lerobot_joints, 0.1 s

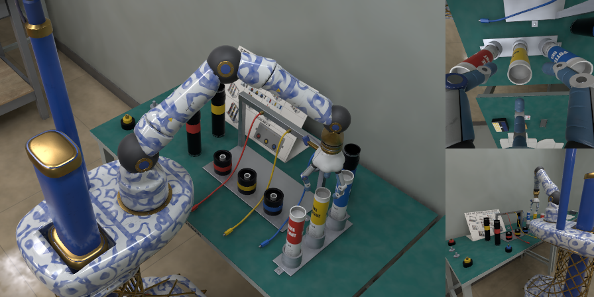R joints 19 42 -30 85 23 60 -22, 469 -330 993, -1 0 -100, 84 -54 -1, 77, tips 0 -47 147, 41 23 147, -40 23 147. Torso joints 593. Base. Camera -464 -932 2132, 49 55 -68, 74 -67 0
{"j1.pos": 19.0, "j2.pos": 42.1, "j3.pos": -30.3, "j4.pos": 85.0, "j5.pos": 22.9, "j6.pos": 59.6, "j7.pos": -21.7, "grip.pos": 54, "thumb_x.pos": 0.0, "thumb_y.pos": -46.9, "thumb_z.pos": 146.7, "index_x.pos": 40.8, "index_y.pos": 23.3, "index_z.pos": 146.9, "middle_x.pos": -40.0, "middle_y.pos": 23.0, "middle_z.pos": 146.7, "t1.pos": 593.3, "forward.pos": 0.0, "left.pos": 0.0, "turn_left.pos": 0.0}

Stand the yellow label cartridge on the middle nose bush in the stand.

{"j1.pos": 19.0, "j2.pos": 42.3, "j3.pos": -30.2, "j4.pos": 85.1, "j5.pos": 23.0, "j6.pos": 59.4, "j7.pos": -21.7, "grip.pos": 52, "thumb_x.pos": 0.0, "thumb_y.pos": -43.9, "thumb_z.pos": 146.7, "index_x.pos": 37.8, "index_y.pos": 22.3, "index_z.pos": 146.9, "middle_x.pos": -38.0, "middle_y.pos": 22.0, "middle_z.pos": 146.7, "t1.pos": 593.3, "forward.pos": 0.0, "left.pos": -0.2, "turn_left.pos": 0.0}
